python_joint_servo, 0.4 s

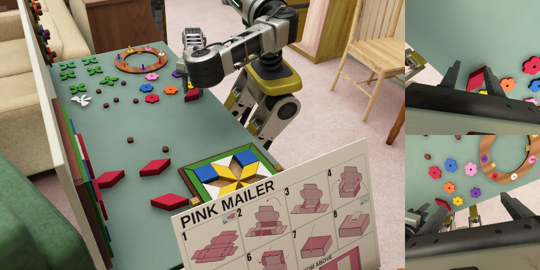R joints 101 50 -81 119 -75 102 -109, 359 -180 250, 0 0 -100, 0 -100 0, 110. L joints 84 29 -102 129 -103 82 -25, 280 68 69, 0 0 -100, 80 -60 0, 49. Torso joints 400. Base. Camera 516 1053 731, -20 -73 -65, -96 26 0
right.servo_j([1.761, 0.881, -1.409, 2.085, -1.309, 1.777, -1.899])
right.gripper.move(0.110)
left.servo_j([1.472, 0.510, -1.779, 2.258, -1.805, 1.432, -0.443])
left.gripper.move(0.049)
torso.move(0.400)
base.move(0.000, 0.000, 0.000)

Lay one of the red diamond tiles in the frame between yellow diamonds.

right.servo_j([1.762, 0.880, -1.408, 2.084, -1.308, 1.777, -1.899])
left.servo_j([1.418, 0.276, -1.775, 2.152, -1.834, 1.446, -0.314])
